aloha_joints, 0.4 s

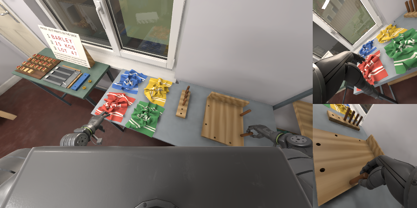R joints -43 51 28 75 107 -45 -73, 258 -583 103, 0 0 -100, 96 27 0, 11, tips 12 26 105, 20 49 105, 5 50 105, -9 36 47, -18 35 43. L joints -44 17 18 132 35 -43 -14, 306 297 168, 21 -3 -98, -97 13 -21, 81, tips 13 11 103, 20 -89 104, 5 -90 105, -8 -33 56, -18 -33 50. Torso joints 849. Base. Head 0 62. Camera 114 -2 761, 47 0 -88, 0 -100 0
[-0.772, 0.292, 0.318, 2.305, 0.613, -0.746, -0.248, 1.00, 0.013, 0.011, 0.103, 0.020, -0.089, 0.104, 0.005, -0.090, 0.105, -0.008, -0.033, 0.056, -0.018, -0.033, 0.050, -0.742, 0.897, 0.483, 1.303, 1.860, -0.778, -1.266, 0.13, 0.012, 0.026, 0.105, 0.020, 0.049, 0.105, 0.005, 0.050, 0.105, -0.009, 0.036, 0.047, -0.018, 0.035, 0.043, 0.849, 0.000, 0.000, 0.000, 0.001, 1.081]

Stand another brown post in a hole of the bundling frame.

[-0.772, 0.292, 0.318, 2.305, 0.613, -0.746, -0.248, 1.00, 0.013, 0.010, 0.103, 0.019, -0.089, 0.104, 0.006, -0.090, 0.105, -0.008, -0.033, 0.056, -0.018, -0.033, 0.050, -0.743, 0.897, 0.483, 1.304, 1.859, -0.778, -1.265, 0.15, 0.012, 0.025, 0.105, 0.020, 0.050, 0.105, 0.005, 0.051, 0.105, -0.009, 0.036, 0.047, -0.018, 0.035, 0.043, 0.850, 0.000, 0.000, 0.000, 0.001, 1.081]
